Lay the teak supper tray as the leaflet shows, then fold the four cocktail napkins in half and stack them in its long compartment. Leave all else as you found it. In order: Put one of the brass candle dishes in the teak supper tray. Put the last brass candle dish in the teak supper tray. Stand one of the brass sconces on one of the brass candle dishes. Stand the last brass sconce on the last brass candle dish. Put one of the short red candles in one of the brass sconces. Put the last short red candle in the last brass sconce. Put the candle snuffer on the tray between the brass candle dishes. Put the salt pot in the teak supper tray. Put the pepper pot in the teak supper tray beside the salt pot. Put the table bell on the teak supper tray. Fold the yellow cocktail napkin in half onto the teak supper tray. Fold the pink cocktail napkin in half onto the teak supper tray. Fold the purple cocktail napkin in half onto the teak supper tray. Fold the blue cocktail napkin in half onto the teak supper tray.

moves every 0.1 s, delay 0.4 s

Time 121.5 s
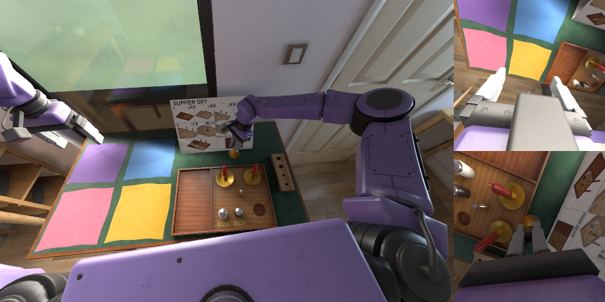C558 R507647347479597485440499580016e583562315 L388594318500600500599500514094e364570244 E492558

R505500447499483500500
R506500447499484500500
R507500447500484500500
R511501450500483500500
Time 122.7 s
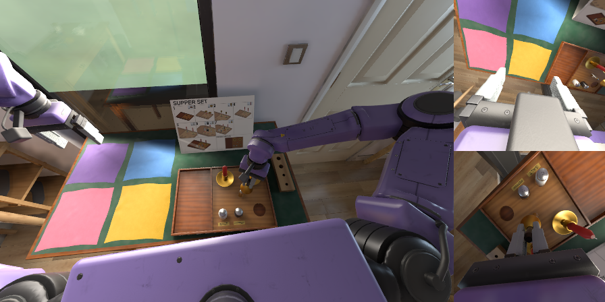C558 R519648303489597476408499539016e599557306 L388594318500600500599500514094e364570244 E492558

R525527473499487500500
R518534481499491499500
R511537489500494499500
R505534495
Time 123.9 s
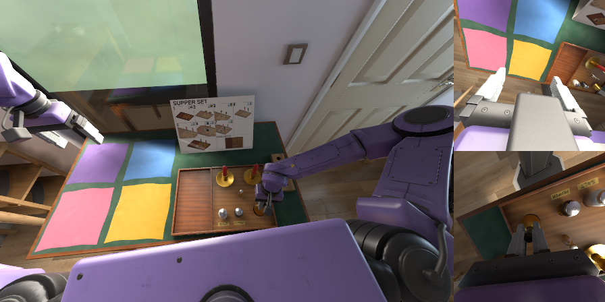C558 R535667286498597474401500510016e604564304 L388594318500600500599500514094e364570244 E492558

R499504500
R499507500
R499507501
R500508501
R500508500
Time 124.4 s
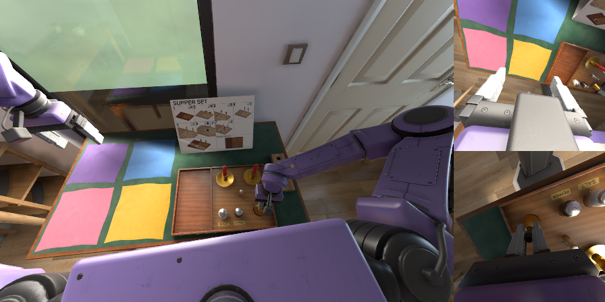C558 R535667286498597474401500510016e604564304 L388594318500600500599500514094e364570244 E492558

R500508500
R500508500
R500508500
R500507500
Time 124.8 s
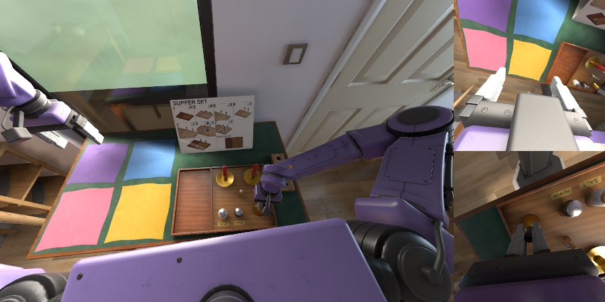C558 R535670286498597474401500510016e602565305 L388594318500600500599500514094e364570244 E492558

R500505500
hold
hold
hold
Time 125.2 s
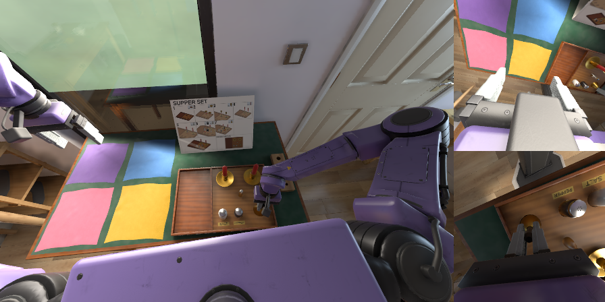C558 R535672286498597474401500510016e601567306 L388594318500600500599500514094e364570244 E492558

hold
R500501500500500500527
hold
hold
hold
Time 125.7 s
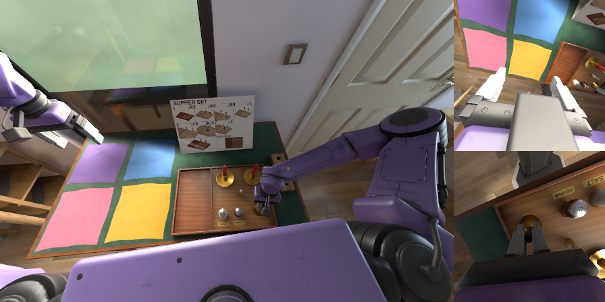C558 R535673286497597474401500510016e601567306 L388594318500600500599500514094e364570244 E492558

hold
hold
R500499500
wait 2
R501492502 L501502500500503500500
R501483504 L502503500500506500500
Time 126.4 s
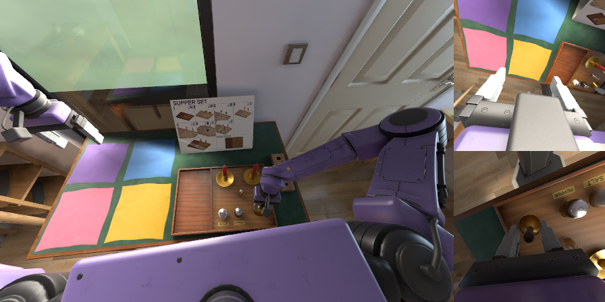C558 R535673286497597474401500510043e601567306 L388594318500600500599500514094e364570244 E492558

R500472508500501500500 L503506501500510500500
R499465511501503500500 L504507501500513500500
R497463514501509499500 L505509501500517500500
R494464515502514499500 L506511501500519500500
R492468516502518499500 L506512501500521500500
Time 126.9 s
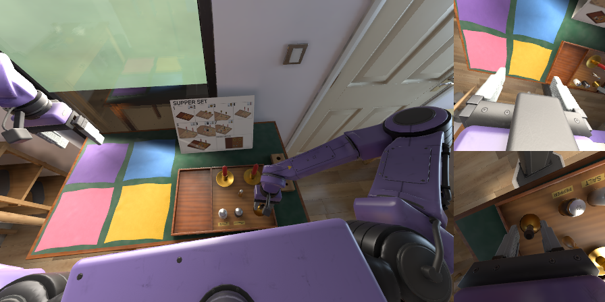C558 R535670286497597474401500510043e602566305 L388595318500600500599500510094e364570244 E492558

R491472516503520499500 L506513502500522500500
R491475516503521499500 L506513502500522500500
R491476516503522499500 L506513502500522500500
R491477516502522499500 L507512502500522500500
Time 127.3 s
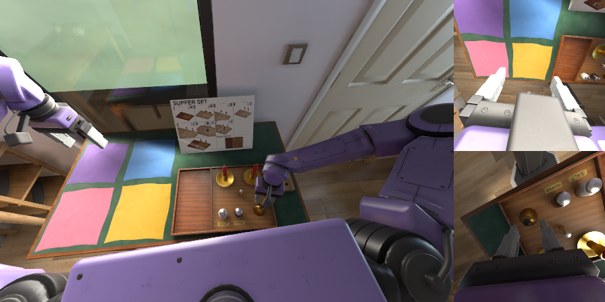C558 R534659291496597476402500519043e606560301 L390598319500600500600500493094e364571244 E492558

R491477515502522499500 L507512502500522500500
R491478516503522498500 L507512502500522500500
R490478515503522498500 L506512502500522500500
R489481515503521498500 L506513501500522500500
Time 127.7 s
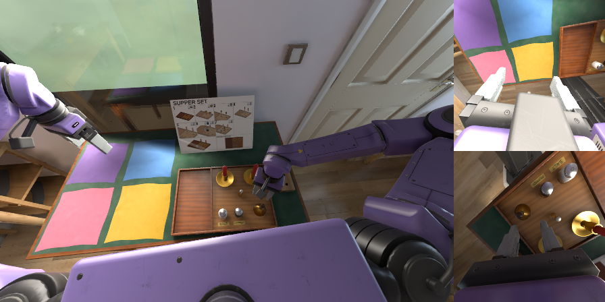C558 R531651296492598481409500541043e609558298 L392602319500600500595500470094e364571244 E492558

R488483515502521498500 L506513501500522500500
R487486515502521497500 L506513501500522500500
R486488515502522496500 L507512502500522500500
R486490516502522496500 L507513502500522500500
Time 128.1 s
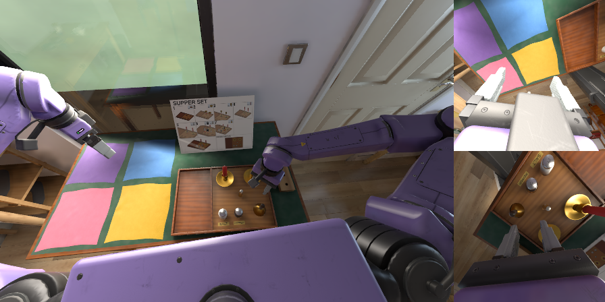C558 R528645300490598485421501561043e609556296 L394605320500600500586500449094e364572244 E492558

R485490516502521496500 L506513502500522500500
R486490515502521496500 L506513502500522499500
R485490515502521496500 L506512502500522499500
R486490514502521497500 L506512502500522500500
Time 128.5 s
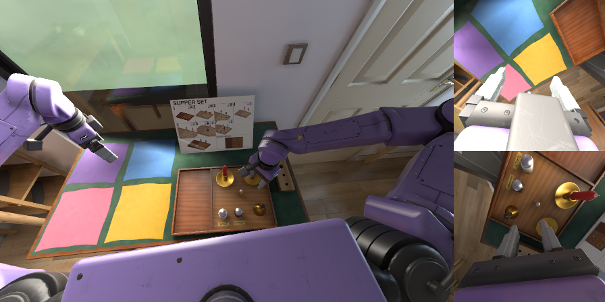C558 R524640305490599490437502577043e607553298 L395609320500600500571500430094e364572245 E492558

R485490515502521497500 L506512502501522500500e501505502
R486490515502521497500 L507512502501522500500e501506502
R486490515502522496500 L507512502500521500500
R486490515502521496500 L507512501500521500500
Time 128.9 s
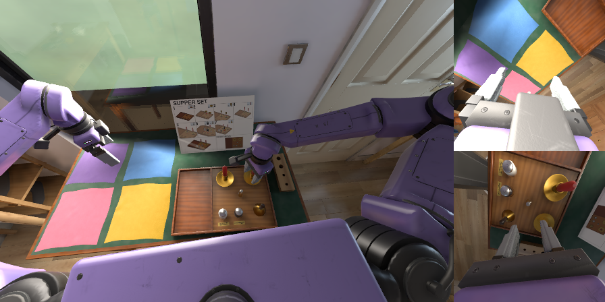C558 R520637310493600494456502590043e601551302 L397613321500600499553499415094e364573245 E492558

R487491514502520496500 L506512501500520500500
R488492512502518497500 L505511501500519500500
R490492510501516497500 L505510501500516500500
R492493508501513498500 L504507501500513500500
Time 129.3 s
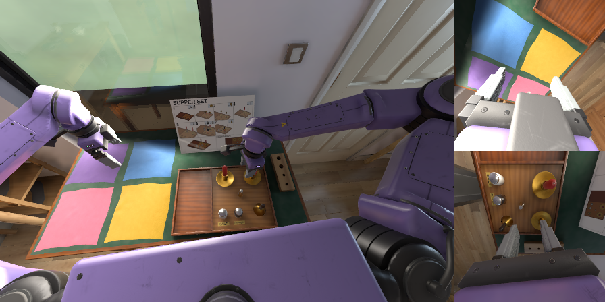C558 R515634314496600497477502597043e596549305 L399617321500600500532500405094e364574246 E492558

R494495507501510498500 L503506501500510500500
L502503501500507500500
L501502500
R499499501
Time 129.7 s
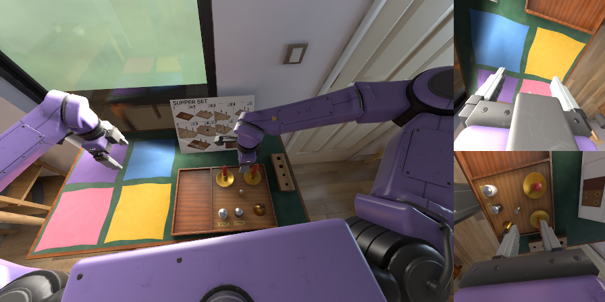C558 R512631318499600499496501600043e591547308 L401620322500600500513500401094e365575247 E492558

hold
hold
B500500499
B500500494
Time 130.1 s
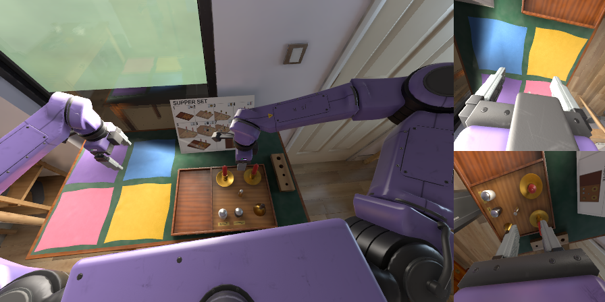C558 R511630319500600500503500600043e588546309 L402622322500600500505500400094e365575247 E492558

B499500487
B498500479
B497500473
L502499500 B497500466
R501500499 B497500459
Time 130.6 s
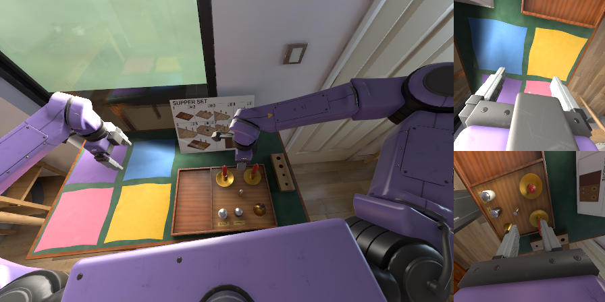C558 R511630320500600500503500600043e588546309 L402622322500600500505500400094e365575247 E492558

L501500501 B496500453
R501500500500501500500 B495500447
B495500441
L501499500 B495500436
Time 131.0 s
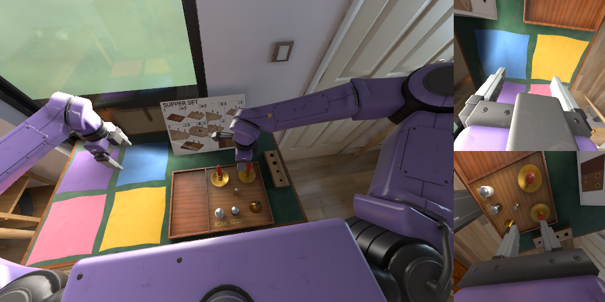C558 R510630320500600500503500600043e588546309 L402622322500600500505500400094e365575247 E492558

B494500431
R501500500 B494501427
B493501422
B493501419
